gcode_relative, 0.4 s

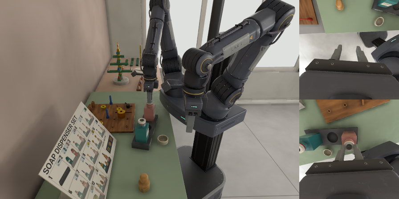R 294 -95 162, 0 0 -100, -67 -74 0, 28. L 382 293 281, 0 0 -100, -63 -78 0, 46. Base. Camera 768 644 672, -47 -73 -50, -84 54 0

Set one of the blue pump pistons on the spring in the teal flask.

T1 G91 G1 X11.8 Y-27.7 Z27.2
